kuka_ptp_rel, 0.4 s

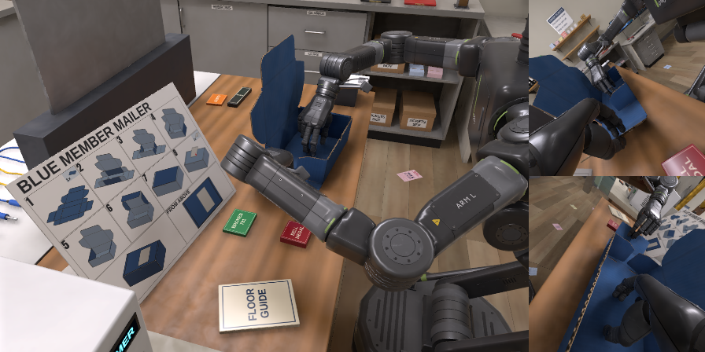R joints 84 38 -81 104 87 -57 -10, 466 -36 17, 0 1 -100, 29 96 1, 52, tips 15 13 124, 24 80 126, 6 81 125, -10 40 66, -21 39 60. L joints 69 50 -51 80 118 -87 -70, 493 230 58, -3 -24 -97, 11 96 -24, 5, tips 15 -34 125, 24 -54 125, 6 -54 126, -10 -40 66, -21 -39 60. Torso joints 224. Base. Camera 299 948 637, 25 -77 -59, -95 -31 0

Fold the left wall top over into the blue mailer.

R: PTP_REL {A1 -0.04, A2 -0.13, A3 -0.04, A4 -0.07, A5 -0.10, A6 0.03, A7 0.08}
R: GRIP(51.4)
L: PTP_REL {A1 9.93, A2 -6.60, A3 -3.56, A4 6.72, A5 -7.95, A6 -2.11, A7 16.73}
L: GRIP(0.0)
L: SET_thumb({thumb_x 3.0, thumb_y -28.1, thumb_z -10.6})
L: SET_index({index_x -3.9, index_y 16.0, index_z -4.7})
L: SET_middle({middle_x -1.2, middle_y 7.4, middle_z -6.7})
L: SET_ring({ring_x 0.0, ring_y 0.0, ring_z -3.4})
L: SET_little({little_x 0.8, little_y -0.5, little_z -3.3})
